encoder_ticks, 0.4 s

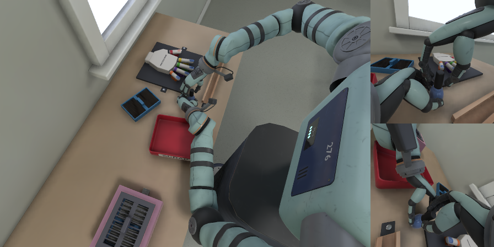R joints 32 63 -48 116 71 -54 21, 416 -196 863, 0 0 -100, 66 75 0, 24, tips 12 22 104, 20 57 105, 5 58 105. L joints 32 1 -58 79 3 -44 113, 417 -193 823, 2 -78 -63, -100 -4 1, 26, tips 12 -19 104, 17 -57 105, 3 -57 105. Torso joints 292. Base. Camera 268 227 1513, 15 -40 -90, -90 -44 5
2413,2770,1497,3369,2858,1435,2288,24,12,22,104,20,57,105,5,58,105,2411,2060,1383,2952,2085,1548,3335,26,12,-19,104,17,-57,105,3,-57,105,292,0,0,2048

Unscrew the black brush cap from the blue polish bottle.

2416,2772,1494,3364,2874,1442,2263,16,12,25,104,20,53,105,5,54,105,2411,2059,1383,2950,2083,1549,3336,11,13,-46,94,17,-40,99,4,-48,102,292,0,0,2048
